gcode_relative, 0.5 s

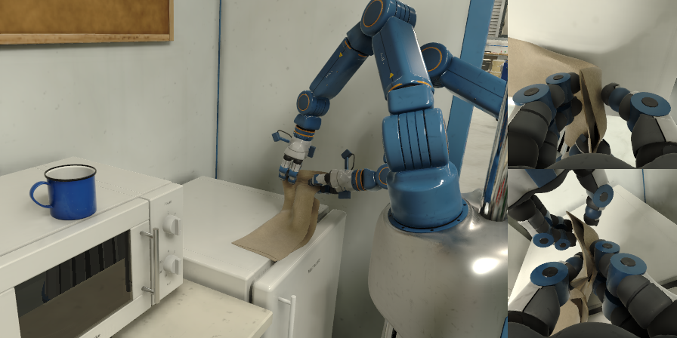R 431 186 988, 71 64 -29, 48 -74 -47, 0, tips 0 -11 117, 16 6 119, -16 7 119. L 487 247 1000, 10 19 -98, 80 -60 -3, 19, tips 0 21 116, 15 -19 118, -15 -23 117. Camera -715 722 1426, 91 -27 -31, -27 -96 5

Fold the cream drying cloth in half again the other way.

T2 G91 G1 X0.7 Y0.7 Z-7.8 A0.0 B0.0 C0.0 S0.0
T2 M100 (thumb) 0.0 -8.1 -0.3
T2 M100 (index) 0.0 9.2 1.4
T2 M100 (middle) 0.0 7.2 0.3
